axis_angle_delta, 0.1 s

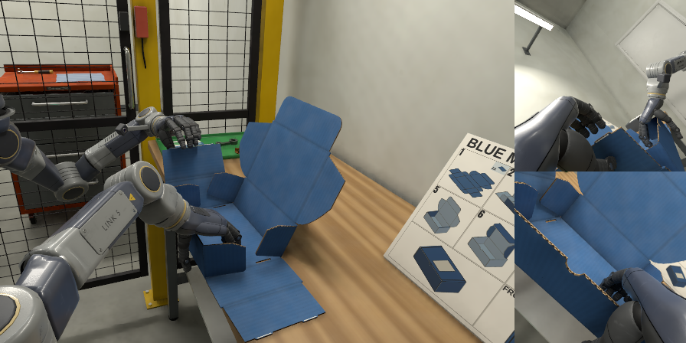R 527 -57 862, 12 4 -99, 92 38 12, 76, tips 15 2 124, 21 93 125, 4 92 125, -12 92 122, -27 93 108. L 495 203 985, 33 -79 -52, -20 48 -86, 42, tips 15 -18 124, 21 -75 126, 4 -75 126, -13 -75 122, -27 -78 109. Base. Camera 453 -671 1321, 24 88 -40, 97 -24 6

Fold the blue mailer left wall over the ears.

right position: -0.2 -0.1 -1.4; rotation: -0.23 0.97 -0.01 3.1; gripper: 7.5; thumb: 0.0 0.0 0.0; index: 0.0 0.0 0.0; middle: 0.1 -0.1 0.2; ring: 0.0 0.0 0.0; little: 0.0 0.2 0.0
left position: 1.9 -2.9 1.4; rotation: -0.18 -0.09 -0.98 5.6; gripper: 4.0; thumb: 0.0 -0.3 0.0; index: 0.0 0.0 0.0; ring: 0.0 -0.1 0.0; little: 0.0 0.0 0.0
base: 0.0 0.0 0.0
